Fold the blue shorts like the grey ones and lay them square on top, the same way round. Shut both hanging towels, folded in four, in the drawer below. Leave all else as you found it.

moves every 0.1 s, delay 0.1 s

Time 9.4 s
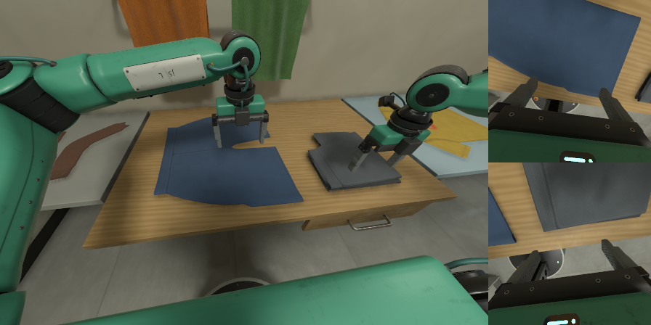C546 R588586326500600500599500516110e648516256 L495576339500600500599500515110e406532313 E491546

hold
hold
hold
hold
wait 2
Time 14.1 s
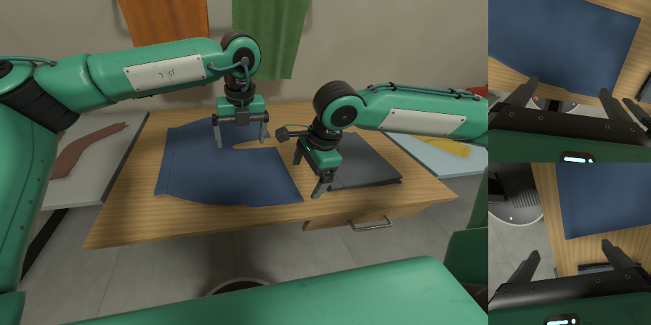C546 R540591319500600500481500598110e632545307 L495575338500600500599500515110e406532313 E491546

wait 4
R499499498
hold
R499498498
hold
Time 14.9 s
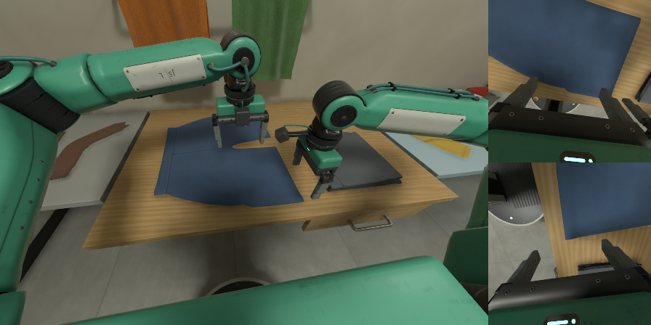C546 R540591318500600500481500598110e632545307 L495576338500600500599500515110e406532313 E491546

hold
hold
R499501499500500500460 L493502498500496500460
R499502499500500500460 L486505496500491500460
R499503499501500500460 L478508495500486500460
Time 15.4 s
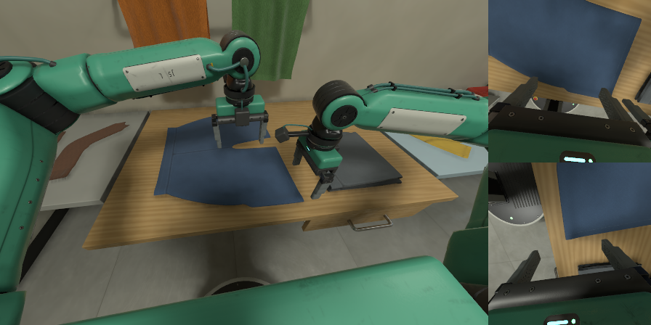C546 R540592318500600499481500598095e631545307 L493576338500600500598500520098e403532312 E491546

R499504499501500500461 L473510494500483500460
R499505499 L470512493500481500477
R499506499 L470512494500481500500
R499506499 L470512494500481500500
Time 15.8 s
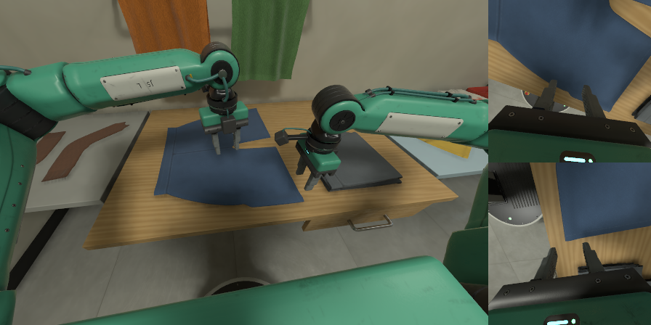C546 R540594318500600500481500598046e632546308 L482581336500600500590500544046e392534308 E491546

R500505499 L471511493500481500500
R500505498 L471511493500481500500
R499505499 L471512493500481500500e475503485
R499505499 L471512494500481500500
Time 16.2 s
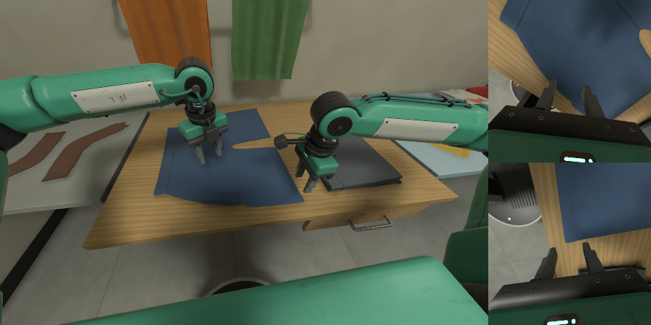C546 R540597318500600500481500598046e632547308 L469587333500600500573499568046e380536301 E491546

R499505499 L470511494500481501500
R500506499 L471512494500481500500
R500506499 L471512493500482500500
R500505499 L471512493500482500500
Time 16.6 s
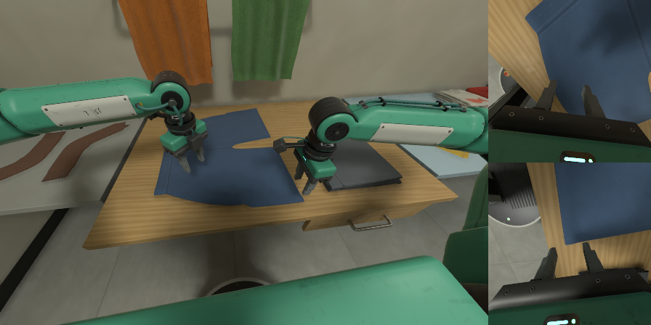C546 R540599318500600500481500598046e632549308 L457593331500600500550499587046e370539294 E491546

R499505499 L471511494500481500500
R499505499 L471512494500481500500
R500505499 L471512493500481501500
R500505499e499499501 L471512493500481501500e480504478
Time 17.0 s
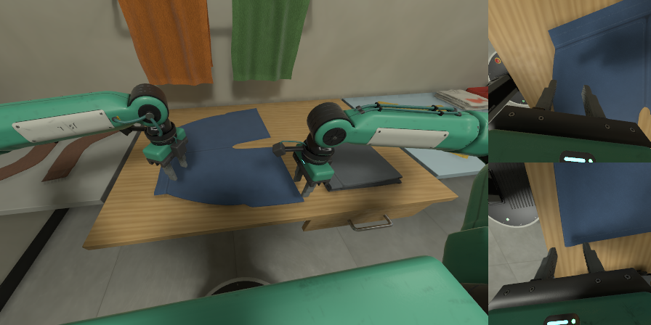C546 R540602318500600500481500598046e632550308 L444598329500600500523500597046e360543285 E491546

R500505499 L471511494500481500500
R500505499 L471511494500481500500
R500506499 L472511494500482500500
R500504499 L477509495500485500500
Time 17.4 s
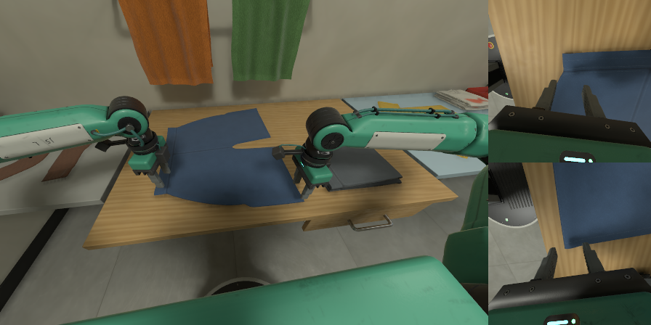C546 R540605319500600500481500598046e633550308 L431603326500600500494500600046e352546275 E491546

R500502499 L484506496500489500500
R500501499 L492503497
hold
L500499499500500501500
